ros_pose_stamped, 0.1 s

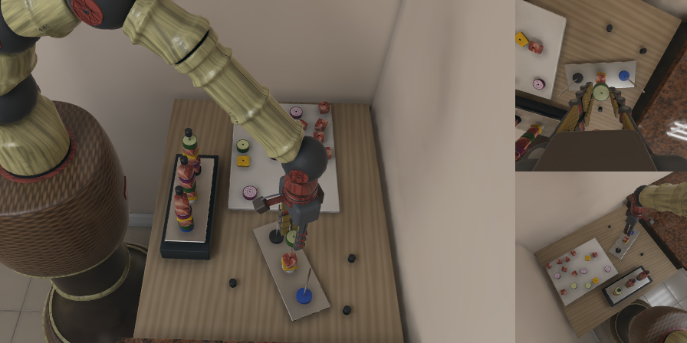R 600 -264 174, 1 0 -100, 23 -97 0, 33. Base. Camera 439 -770 1138, 9 58 -81, 99 -13 1
pose: {position: {x: 0.6004, y: -0.2637, z: 0.1736}, orientation: {x: 0.993, y: 0.116, z: 0.004, w: 0.000}}
gripper: {position: 0.0334}
base: {forward: 0.0000, left: 0.0000, turn_left: 0.000}

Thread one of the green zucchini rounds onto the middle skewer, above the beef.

pose: {position: {x: 0.5999, y: -0.2633, z: 0.1301}, orientation: {x: 0.993, y: 0.117, z: 0.005, w: 0.000}}
gripper: {position: 0.0314}
base: {forward: 0.0001, left: 0.0000, turn_left: 0.000}
